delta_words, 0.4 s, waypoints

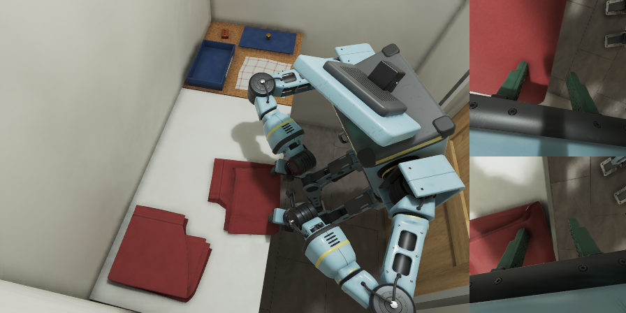R 193 1043 561, -19 94 29, 96 24 -12, 60. L 169 1043 363, -20 94 27, 96 24 -12, 59. Base. Camera 1059, 0 85 52, 100 0 0

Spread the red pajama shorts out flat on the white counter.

R right 15 down 6 near 3 tipaway 1 cw 3 tipleft 8 close 1 L right 5 down 5 near 2 tipaway 1 cw 3 tipleft 8 close 1 B500500500
